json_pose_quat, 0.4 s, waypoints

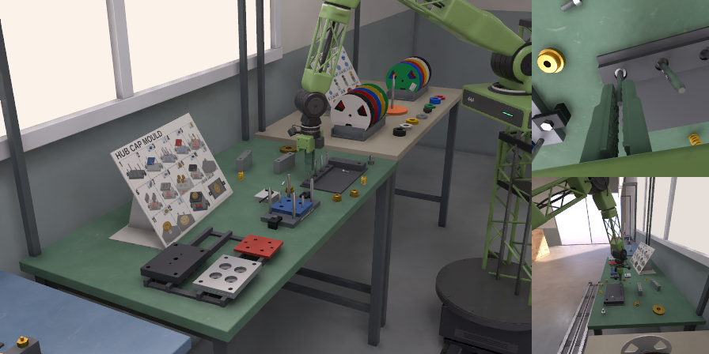R 829 -13 50, 0 0 -100, -72 -69 0, 7. Base. Camera 1512 1757 788, -27 -89 -37, -96 29 -2
{"arm": {"position": [0.829, -0.013, 0.050], "rotation": [0.000, 0.919, -0.394, 0.002], "gripper": 0.007}, "base": [0.000, 0.000, 0.000]}

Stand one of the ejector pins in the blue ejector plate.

{"arm": {"position": [0.829, -0.013, 0.072], "gripper": 0.000}}
